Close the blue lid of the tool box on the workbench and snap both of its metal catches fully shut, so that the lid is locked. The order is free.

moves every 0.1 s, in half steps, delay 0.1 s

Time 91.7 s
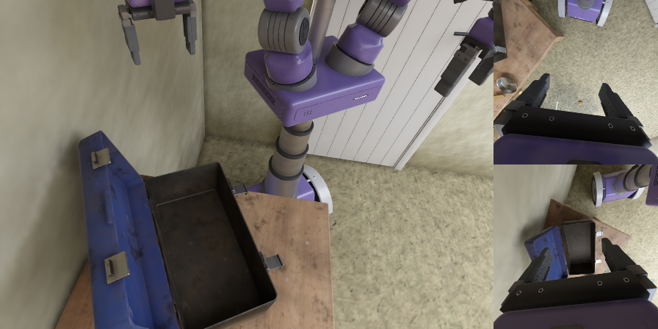C550 R467584383500600500589500545094e510522445 L613586378500600500589500545094e618527453

hold
R498504488498500502500
R493512468497500504494
R485520441495502505500
R480528416490502509496
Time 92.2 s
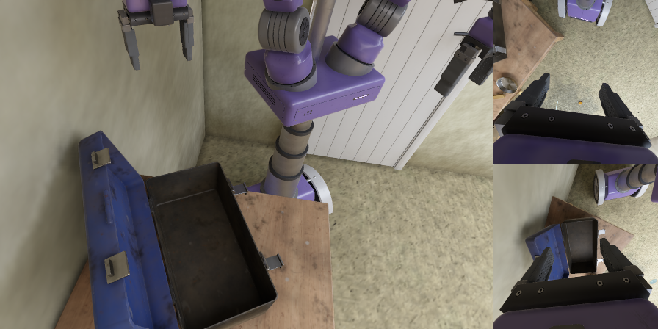C550 R466587377498600498589503545088e508523440 L613586379500600500589500546094e618527453

R476534401488502512500
R477536397488502512495
R477536395486502512500
R475536393486502512496
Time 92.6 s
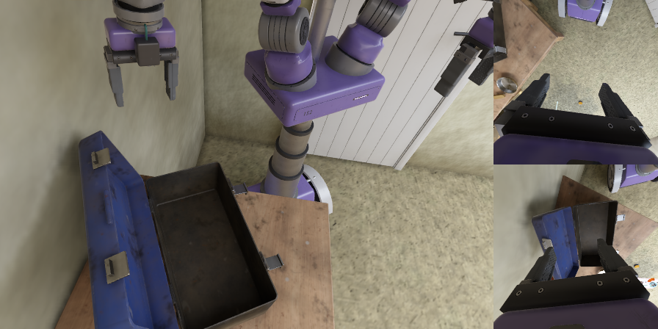C550 R461594355489599489589514543079e503528426 L613586379500600500589500546094e618527453

R473536392488504512500
R473536392488504512495
R475536393486502512500
R477536395486502512500
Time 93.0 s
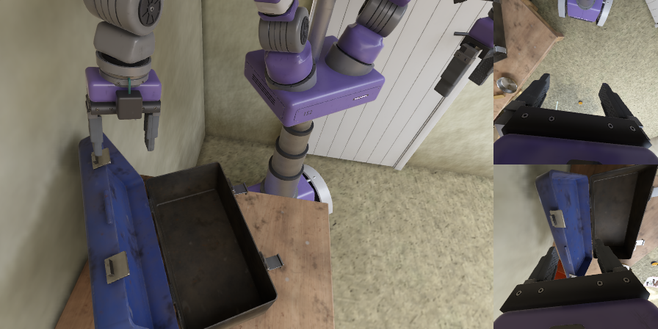C550 R455602332481596481589525539070e499537410 L613586378500600500589500546094e618527453

R479530407488502512500
R482524424490502511500
R488514451493502507500
R493506481495500503497
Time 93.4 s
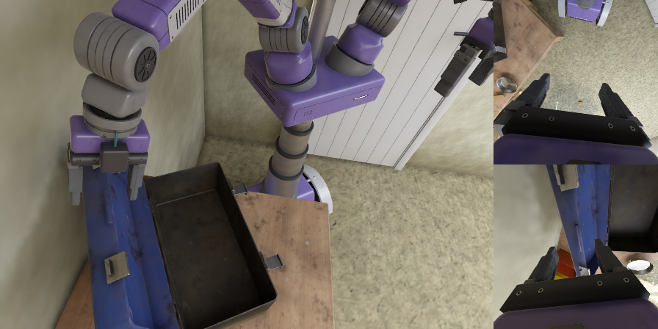C550 R452608316474593475587534536070e498547398 L613586378500600500589500546094e618527453

hold
R500498502500500500500
hold
hold
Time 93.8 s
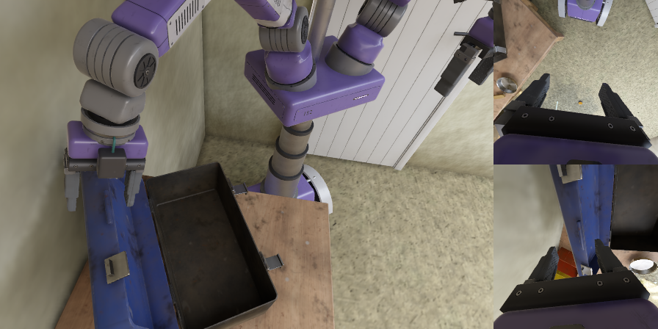C550 R452607315474593474587534536067e498547398 L613586379500600500589500546094e618527453

hold
hold
R492524499
R485548495
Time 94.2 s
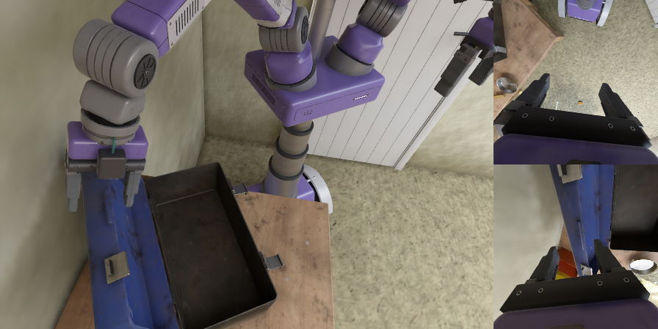C550 R451609315474593474587534536067e498548398 L613586379500600500589500546094e618527453

R477568492
R475572492
R477572494
R485562495
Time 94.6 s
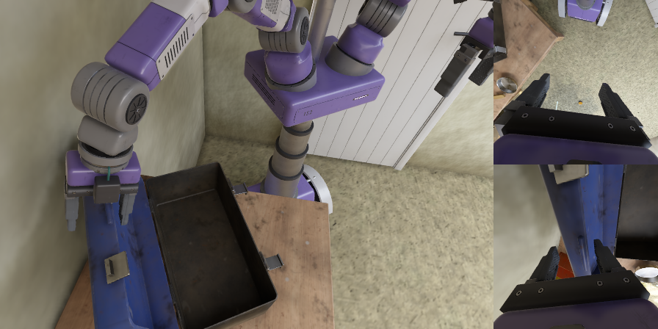C550 R446624313474593475587534536067e495555394 L613586378500600500589500546094e618527453

R496544499
R510524504
R527500510498500502500
R540482517497500504500
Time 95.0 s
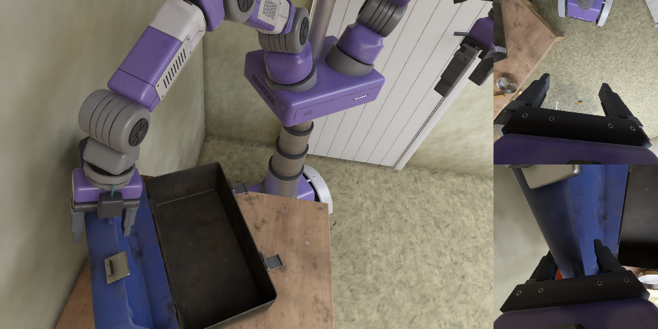C550 R447630314473593474587535535068e495554394 L613586378500600500589500546094e618527453

R555476525499500506500
R566476529499500506500
R576480531499500508500
R580486533498502510500
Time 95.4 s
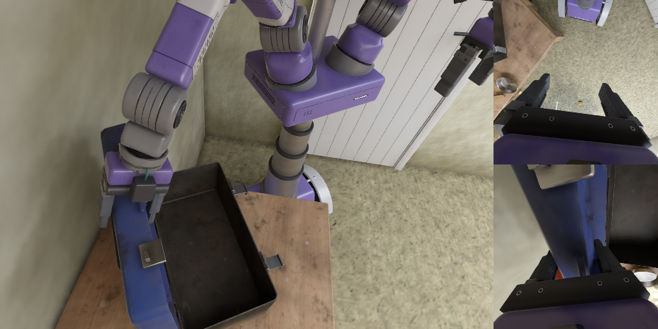C550 R461625320469591472585540535067e503542401 L613586378500600500589500546094e618527453

R585496536500502510500
R585504536502502512500
R582518534501504516500e532478515
R576532533498504522513
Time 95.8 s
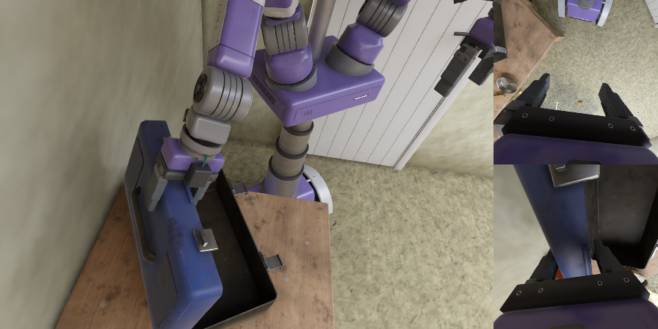C550 R479626328459587473581548533067e511535406 L613586379500600500589500546094e618527453

R570544530496504526500
R566550527493504529525
R561552524493506529500
R553550521493506527504
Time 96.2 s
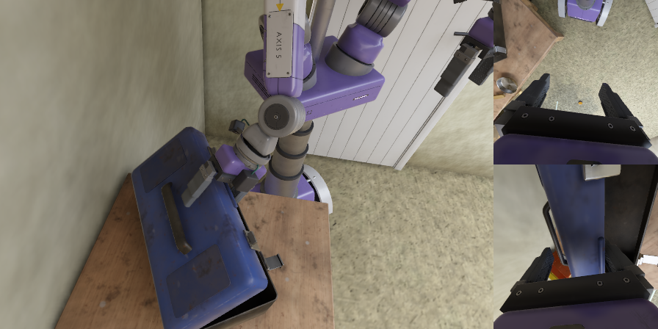C550 R494636334441576471570565529092e522536401 L613586378500600500589500546094e618527453

R542548517494504521500
R530546513495504517500
R521542510496502513500
R517538507498502512500
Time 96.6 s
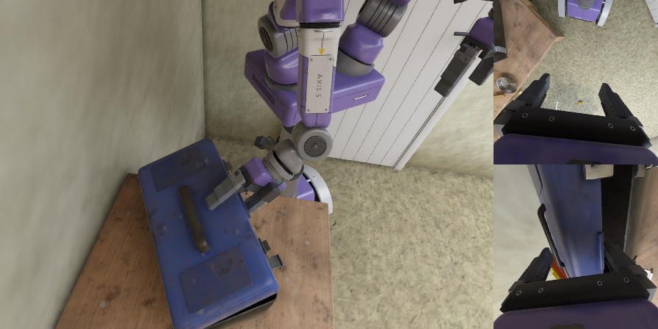C550 R501646337430565470560576525094e534543392 L613586378500600500589500546094e618527453

R511532506498502510500
R510526504499502508500
R504514503
hold
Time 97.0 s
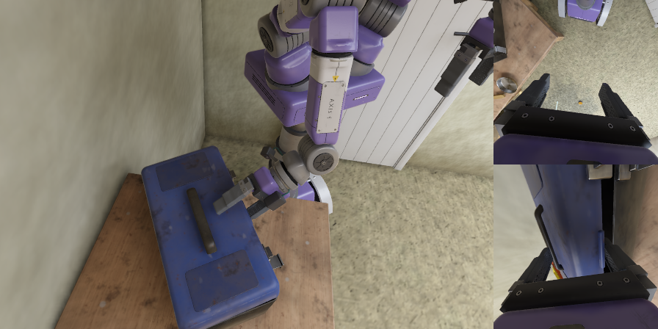C550 R503652338426560470556580523094e539549387 L613586378500600500589500546094e618527453

hold
R508500503500500500500
R515502509
R517508509
R515512507
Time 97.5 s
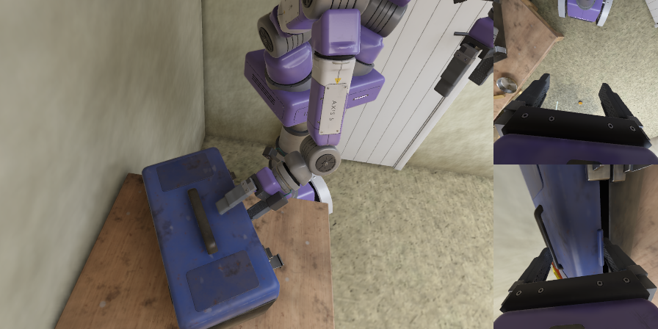C550 R505653339426560470556580523094e541549387 L613586378500600500589500546094e618527453

R517514509500500502500
R518514513499500504500
R524514524498504510500
R528514537497506518500
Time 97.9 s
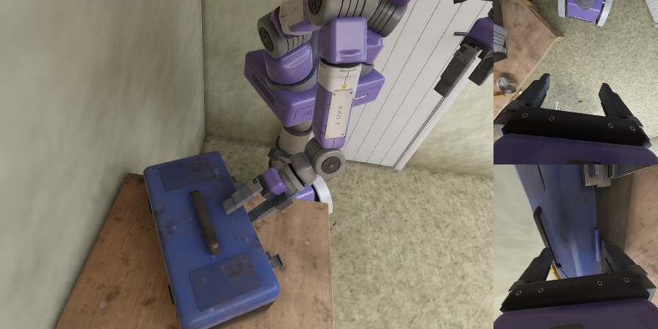C550 R508656341425558470554581522094e546552385 L613586378500600500589500546094e618527453

R530516550493508527500
R529522556492510533500
R516532551492512535500
R499540544492514533500
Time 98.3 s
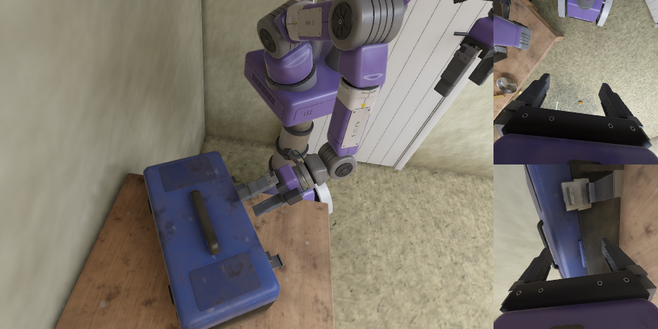C550 R515660352412540473537592515094e562566382 L613586379500600500589500546094e618527453

R485542542493512531500
R479538543491510527500
R477522551495506517500
R478504557e504514499
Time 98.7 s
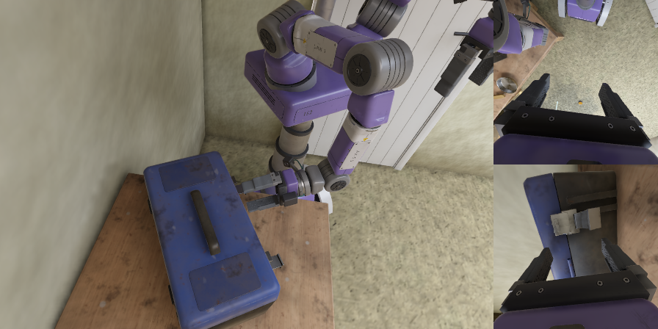C550 R511668362404518479517598507094e570584380 L613586378500600500589500546094e618527453

R488480549
R497464532501500494492
R501464516507500485500
R497470506510502475500
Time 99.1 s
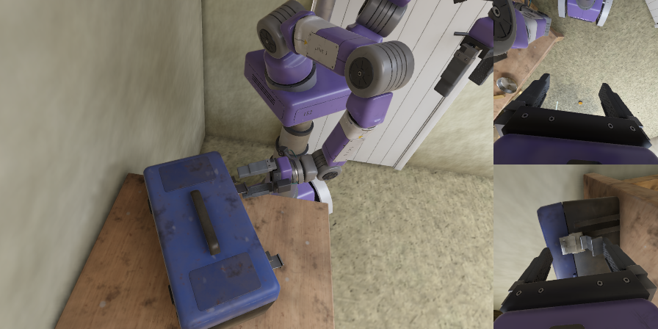C550 R509664371404520479519598507094e568575381 L613586378500600500589500546094e618528453

R490476498513502470500
R485478493514500466500
R485482493514498466500
R483488493514500466500
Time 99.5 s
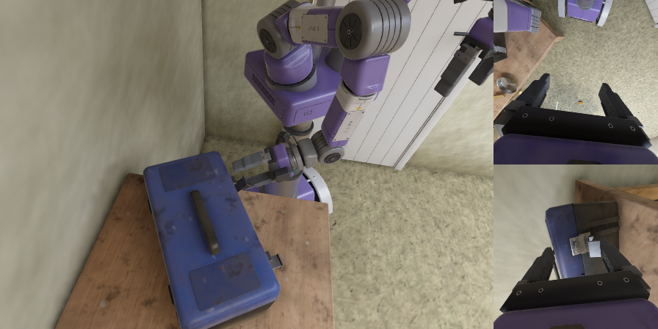C550 R507658370412544482541590517086e553556385 L613586378500600500589500546094e618528453

R481492493513500468500
R481494491513500468500
R485496493510500473500
R489498494507500481500
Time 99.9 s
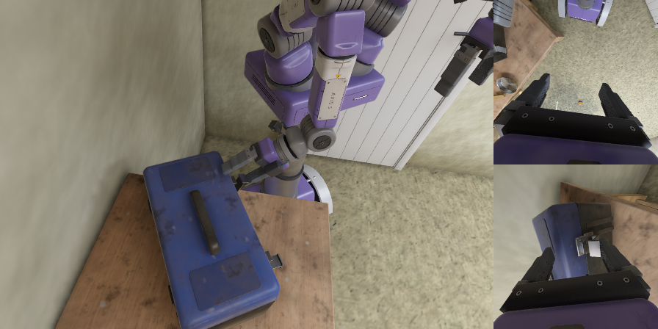C550 R503657368425565488561575525086e537544391 L613586378500600500589500546094e618528453

R494500497504500490500
hold
hold
R500500500500500500482
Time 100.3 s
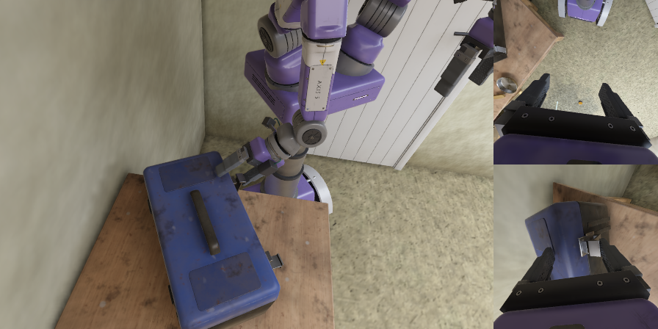C550 R502657368430570490566570527086e535543392 L613586378500600500589500546094e618528453

hold
hold
hold
hold
R502500500
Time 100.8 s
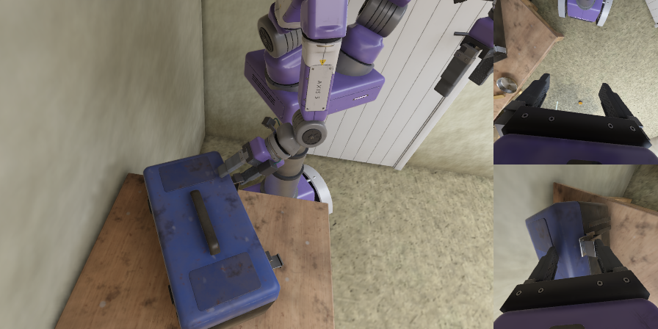C550 R502656368429570489566570527070e535543392 L613586378500600500589500546094e618528453

R500502500500500498490
R494508499503500496490
R488516496503500492490
R488518496503500492490
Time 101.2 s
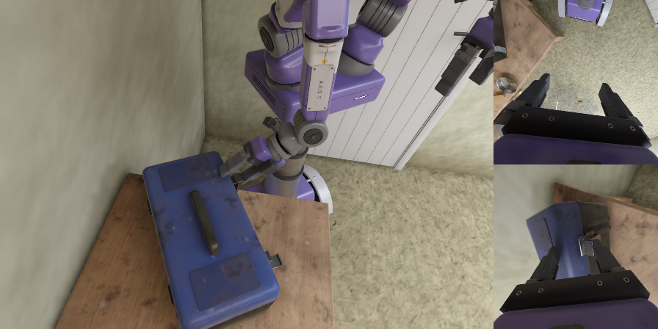C550 R502656368429570489565571526065e535543392 L613586379500600500589500546094e618527453

R490518496505500493490
R490518496505500493490
R490518496506500491490
hold
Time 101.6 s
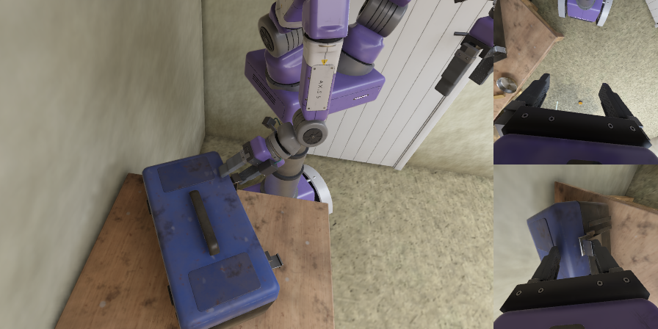C550 R502656368429569488565571526062e535543392 L613586379500600500589500546094e618528453

hold
R496518499506500491510
R500518500506502491508
hold
R498516500505500493500
hold
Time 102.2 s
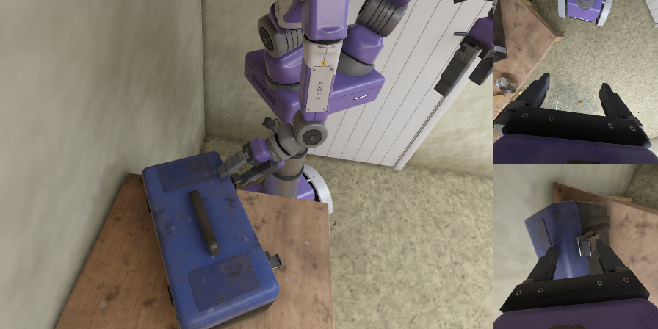C550 R502657368429570489566571526074e535543391 L613586379500600500589500546094e618528453

R502510502505500495514
R511496506503500494500
R523482508502498498522
R530482493494496511500
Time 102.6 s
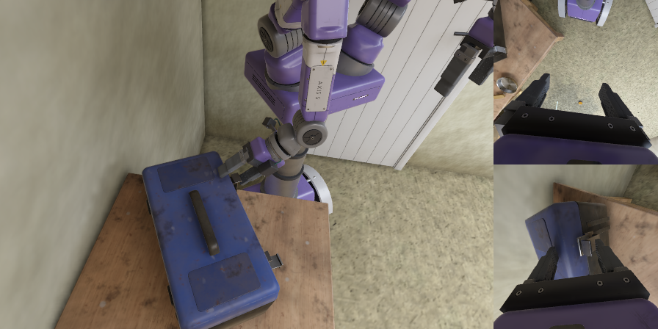C550 R504656368430571489566570527070e535542393 L613586378500600500589500546094e618528453

R537496474486494524500
R539512460483494530500
R536522451483494532500
R534526443482492534500
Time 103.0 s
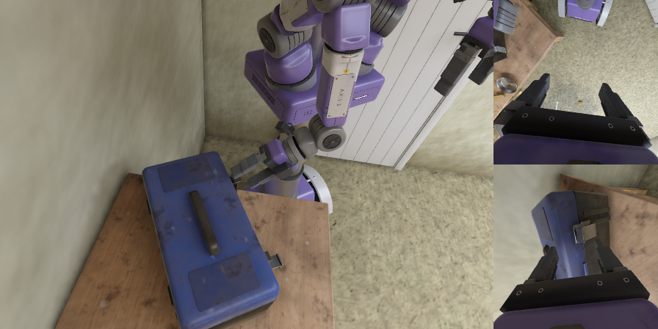C550 R511656362419556480552583522077e551552387 L613586378500600500589500546094e618528453

R535528435483490532500
R533532420483490530500
R532538406484490526500
R529538399486490524500
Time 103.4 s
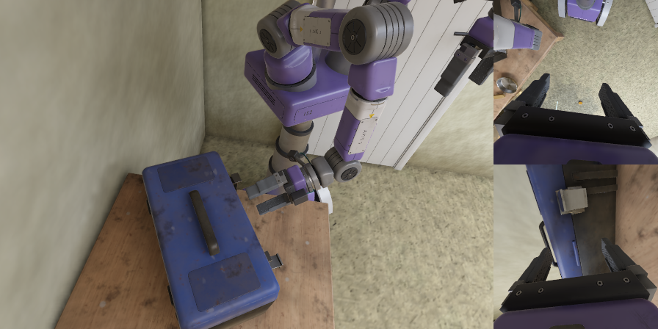C550 R519662347411532469530595513094e566573381 L613586379500600500589500546094e618528453

R527534401488490522500
R527522413493494515500
R526506427497496506500e496546489
R526486443
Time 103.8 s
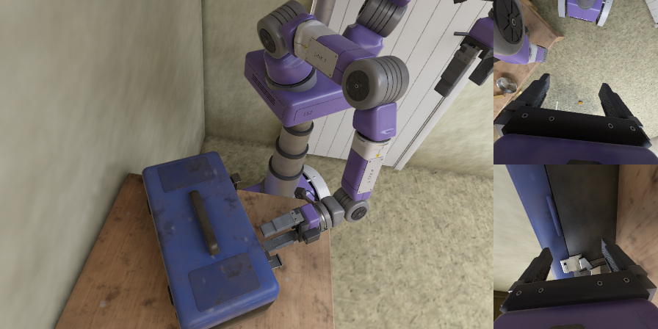C550 R525668327409518463516598507094e570590378 L613586378500600500589500546094e618527453

R523472459500498498492
R518466479504500488500
R508464491508500479500
R495470495511498469500
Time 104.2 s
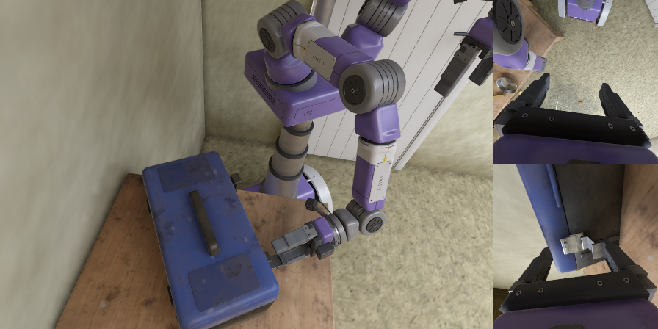C550 R530663320410524463522597509092e567583378 L613586378500600500589500546094e618527453

R485476495514500466500
R481482493516500464500
R481486493516500464500
R481490493514500466500
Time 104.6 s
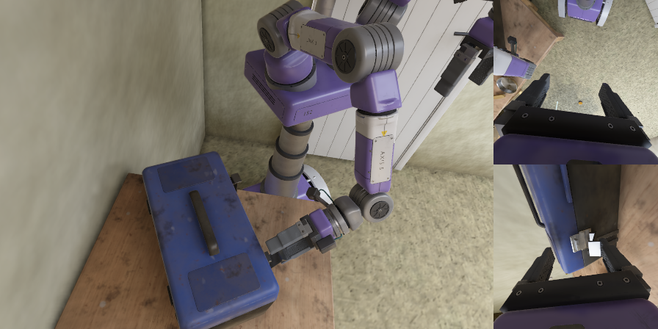C550 R527658319420549466545587519086e555567379 L613586378500600500589500546094e618527453

R481494493513500468500
R485498493511500471500
R489498494508500479500
R494498497504500488500
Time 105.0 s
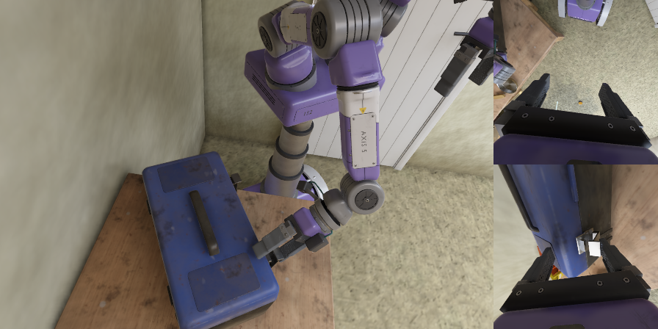C550 R523657317433569472564573526086e543560380 L613586379500600500589500546094e618527453

hold
hold
R500502500502500500481
hold
